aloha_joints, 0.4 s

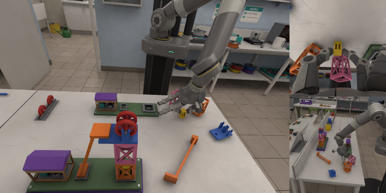R joints -64 53 -42 110 29 63 48, 430 232 51, -25 -8 -96, 31 -95 -1, 24, tips 0 -25 176, 30 125 157, 0 22 178, -30 123 159. Torso joints 786. Camera 1021 162 521, -79 -19 -59, -29 95 8
[-1.116, 0.921, -0.736, 1.919, 0.507, 1.106, 0.840, 0.16, 0.000, -0.025, 0.176, 0.030, 0.125, 0.157, 0.000, 0.022, 0.178, -0.030, 0.123, 0.159, 0.786]

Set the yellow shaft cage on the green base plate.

[-1.123, 0.903, -0.747, 1.926, 0.490, 1.116, 0.843, 0.04, 0.000, -0.009, 0.169, 0.030, 0.113, 0.166, 0.000, -0.002, 0.168, -0.030, 0.112, 0.167, 0.786]
